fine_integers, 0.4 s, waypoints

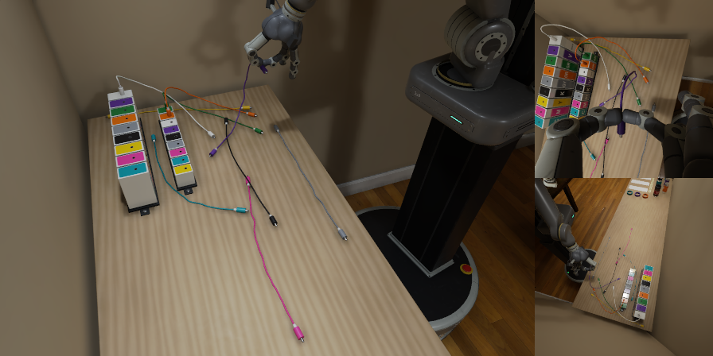R 422 -389 242, 33 -34 -88, -94 0 -35, 0, tips 0 -13 159, 30 97 175, 0 6 161, -30 102 173. Base. Camera 929 532 813, -35 -62 -70, -87 50 0
42206,-38870,24167,-20849,22147,-7668,0,0,-1340,15853,3034,9697,17541,0,649,16116,-3034,10224,17297,0,0,0

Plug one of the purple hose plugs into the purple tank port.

49501,-42660,23679,-19928,22168,-11529,0,0,407,14713,3034,10148,17337,0,-2003,14074,-3034,10125,17279,10,0,0
